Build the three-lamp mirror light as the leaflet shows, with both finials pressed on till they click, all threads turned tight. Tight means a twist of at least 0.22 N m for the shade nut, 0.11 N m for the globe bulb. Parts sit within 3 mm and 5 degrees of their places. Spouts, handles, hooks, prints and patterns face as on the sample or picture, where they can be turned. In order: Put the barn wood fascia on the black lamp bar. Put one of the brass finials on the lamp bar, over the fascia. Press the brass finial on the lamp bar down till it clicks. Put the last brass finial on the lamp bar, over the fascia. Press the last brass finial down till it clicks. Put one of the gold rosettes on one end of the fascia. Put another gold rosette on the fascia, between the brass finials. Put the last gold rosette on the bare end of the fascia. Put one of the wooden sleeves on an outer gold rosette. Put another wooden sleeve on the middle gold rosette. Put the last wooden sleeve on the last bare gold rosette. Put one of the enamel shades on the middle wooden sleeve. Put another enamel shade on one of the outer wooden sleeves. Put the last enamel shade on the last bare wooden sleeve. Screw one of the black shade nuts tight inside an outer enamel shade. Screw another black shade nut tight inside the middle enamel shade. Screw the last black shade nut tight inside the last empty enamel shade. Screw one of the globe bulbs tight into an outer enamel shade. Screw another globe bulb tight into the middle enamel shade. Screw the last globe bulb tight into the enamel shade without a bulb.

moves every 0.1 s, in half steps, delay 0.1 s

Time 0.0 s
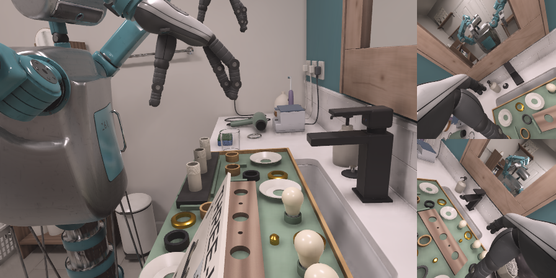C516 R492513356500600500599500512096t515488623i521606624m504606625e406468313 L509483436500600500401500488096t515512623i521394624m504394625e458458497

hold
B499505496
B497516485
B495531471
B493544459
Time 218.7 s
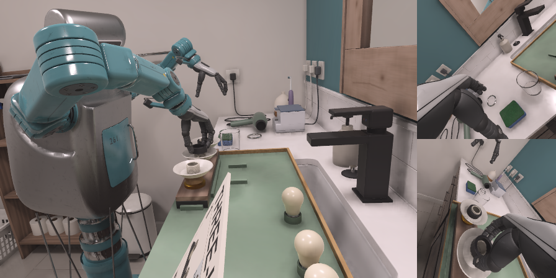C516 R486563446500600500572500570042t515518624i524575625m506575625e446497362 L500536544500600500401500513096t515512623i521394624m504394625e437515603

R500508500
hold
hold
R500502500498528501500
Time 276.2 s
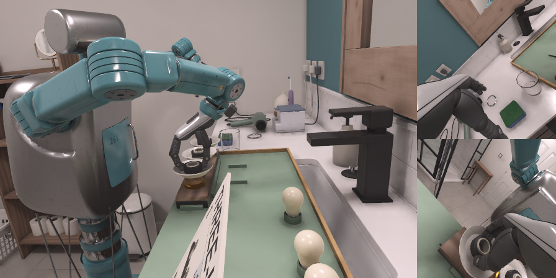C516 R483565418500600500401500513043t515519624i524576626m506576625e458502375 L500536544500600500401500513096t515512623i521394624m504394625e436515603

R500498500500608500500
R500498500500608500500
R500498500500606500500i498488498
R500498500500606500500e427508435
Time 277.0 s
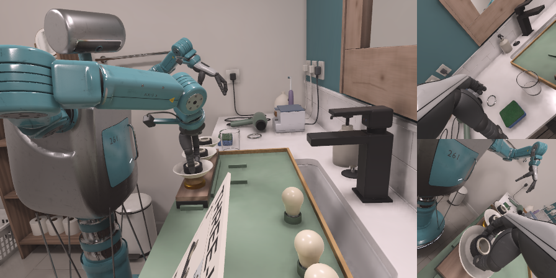C516 R483565418500600499514501599042t515518624i524576625m506575625e432503349 L500536544500600500401500513096t515512623i521394624m504394625e436514603

R500498500502576499500
R500498500500568500500
R500498500500568500500e485480502
R500498500500568500500e496506498
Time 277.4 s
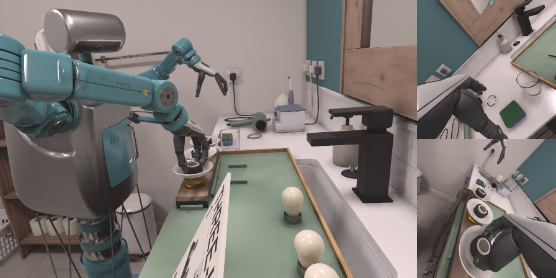C516 R483565418500600499564501577042t515518624i524575625m506575625e423498347 L500536544500600500401500513096t515512623i521394624m504394625e436514603

R500498500500570500500e507520496
R500498500500580500500e524524501
R500498500500590500500e545514517
R502498499500600500500
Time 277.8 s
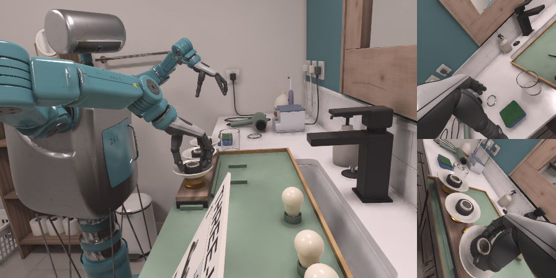C516 R483565418499600499595501532042t514518624i524575625m506575625e425500347 L500536544500600500401500513096t515512623i521394624m504394625e437515603

R502498499500606500500
R500498500500608500500e589458584
R502498499500608500500
R502498499499608498500e572462594
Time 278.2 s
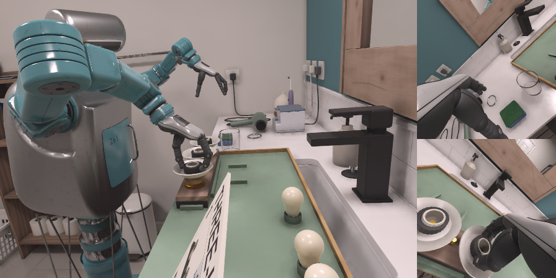C516 R483565418499600500591501458042t515518624i524575625m506575625e441496358 L500536544500600500401500513096t515512623i521394624m504394625e437515603

R500498500499608498500
R500498500498608501500e549486580
R502498499498608501500e535482572
R500496500500602500500e519472566
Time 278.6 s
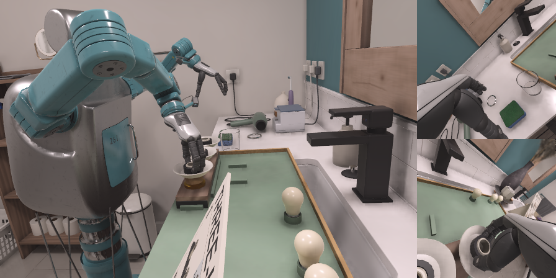C516 R483565418499600500534500406042t514518624i524575625m506575625e454491376 L500536544500600500401500513096t515512623i521394624m504394625e437514603

R500496500499588498500e509470553
R498498501500576500500e495444571
R500498500500570500500e479420595
R500496500500568500500e476432599
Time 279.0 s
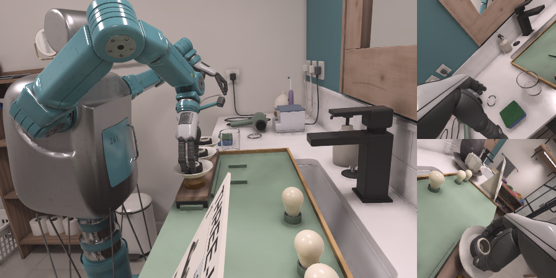C516 R483565418499600500471500404042t514518624i524575625m506575625e456483390 L500536544500600500401500513096t515512623i521394624m504394625e437514603

R500496500500550500500e485462568
R500496500500522500500
R500496500
R500496500500500500500t504523495i498488498m500489497
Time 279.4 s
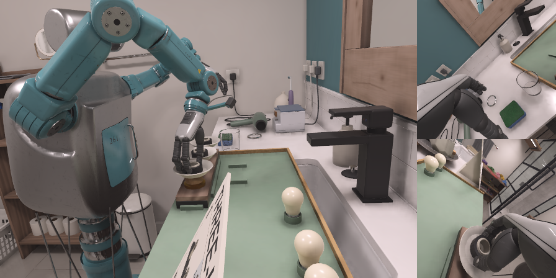C516 R483565418500600500445500416042t514518624i524575625m506575625e453474405 L500536544500600500401500513096t515512623i521394624m504394625e436514603

Rt504522495i498489498
R500496500500496500500t502511498i499495499m500495499
R500496500500492500500t499500500i501500500m500499500
R500496500500484500500t499499500i500501500m500501500e501504486
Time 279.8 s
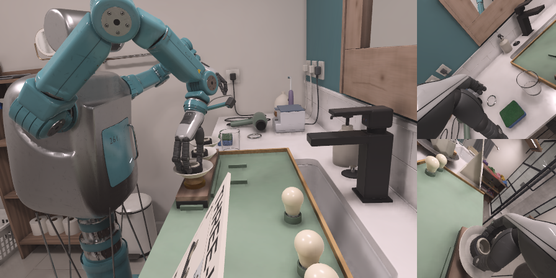C516 R483565418500600500447500415043t515517624i524576625m506575626e453474404 L500536544500600500401500513096t515512623i521394624m504394625e436514603

R500498500500476500500t499499500i500501500m500501500e501508476
R500500500500458500500t500498500i500502500m500502500e503514463
R500500500500438500500t500497500i500503500m500503500e503518451
R500500500500420500500t500494500i500505500m500506500e499520442
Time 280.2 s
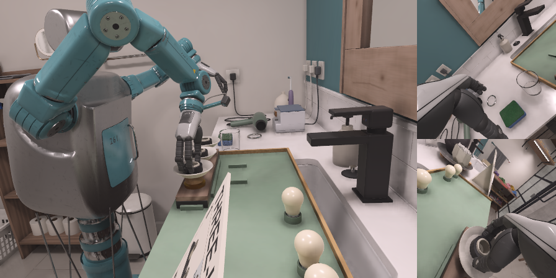C516 R483565418500600500469500405048t514515624i524578625m506578626e453475400 L500536544500600500401500513096t515512623i521394624m504394625e436515603

R500502500500404500500t501496500m500504500
R500502500500394500500t501498500
R498500501500392500500e467500431
R500498500500392500500e463518410
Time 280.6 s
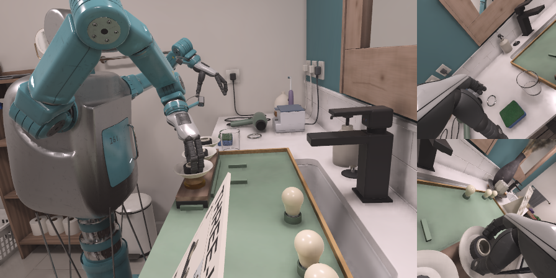C516 R483565418500600500539500408057t515511624i524582625m506582626e451477388 L500536544500600500401500513096t515512623i521394624m504394625e436514603

R500500500500392500500e457534395
R500500500502392499500e445554384
R500500500502392499500e432574378
R502500499500394500500e424586385
